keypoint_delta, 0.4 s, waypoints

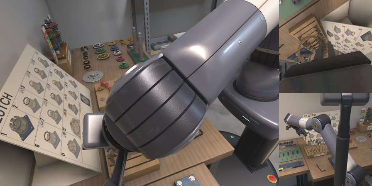R -87 282 207, -41 80 44, -91 -33 -25, 17. Base. Camera 1344, -5 63 78, 100 8 0

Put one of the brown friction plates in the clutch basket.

R500454582521531419550546428 B500500500
